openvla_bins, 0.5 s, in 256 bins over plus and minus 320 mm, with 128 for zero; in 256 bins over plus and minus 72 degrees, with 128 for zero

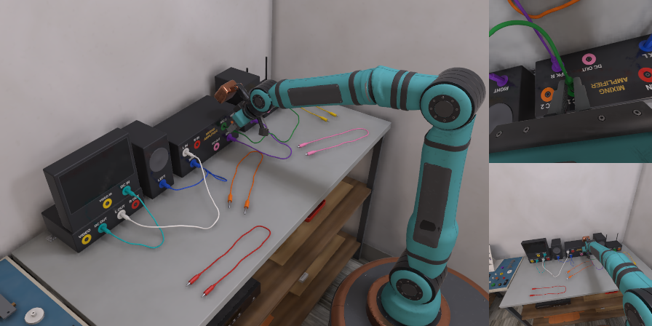R -41 -123 1585, -50 38 78, -61 48 -63, 13. Camera 955, -2 -80 -60

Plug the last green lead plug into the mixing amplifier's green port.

124 126 131 128 128 128 0
